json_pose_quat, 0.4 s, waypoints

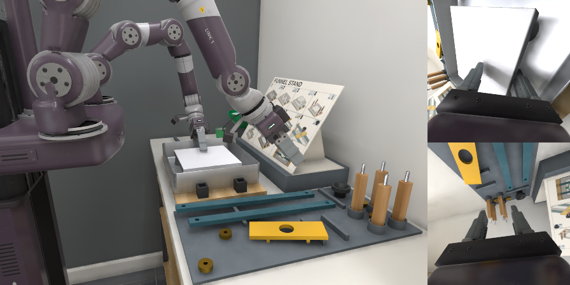R 533 -269 189, 64 -10 -76, 16 99 0, 52. L 415 169 63, 1 -63 -78, -1 78 -63, 66. Base. Camera 192 -804 406, 26 92 -30, 96 -27 -1
{"right": {"position": [0.533, -0.269, 0.189], "rotation": [0.345, 0.077, 0.935, -0.026], "gripper": 0.052}, "left": {"position": [0.415, 0.169, 0.063], "rotation": [0.003, -0.007, 0.943, -0.333], "gripper": 0.066}, "base": [0.000, 0.000, 0.000]}

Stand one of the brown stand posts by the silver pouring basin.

{"right": {"position": [0.533, -0.268, 0.189]}, "left": {"position": [0.411, 0.191, 0.093], "rotation": [0.003, -0.007, 0.944, -0.331]}}
